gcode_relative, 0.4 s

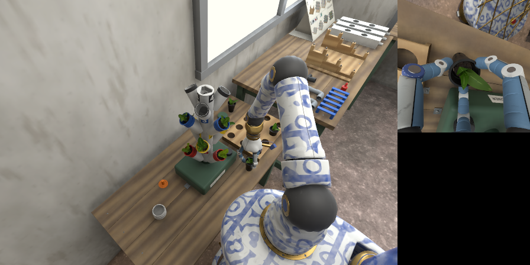R 320 -277 62, -19 16 -97, 20 97 12, 41, tips 0 -28 146, 25 14 146, -25 14 146. Base. Camera 104 306 980, 44 -47 -77, -75 -66 -3

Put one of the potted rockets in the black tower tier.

G91 G1 X0.0 Y0.0 Z4.8 A0.0 B0.0 C0.0 S25.5
M100 (thumb) 0.0 2.2 -1.1
M100 (index) -3.0 -1.2 -1.1
M100 (middle) 2.2 -1.4 -1.3
